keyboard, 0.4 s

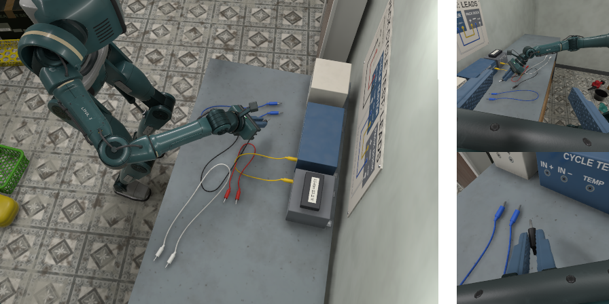R 92 1159 747, 65 65 40, 54 -1 -84, 11. L -84 860 1140, 4 22 -98, -98 20 0, 110. Base. Camera 2043, -1 88 48, 100 1 0

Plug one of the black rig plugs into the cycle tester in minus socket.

R> d18 r4 w13 e24 x11
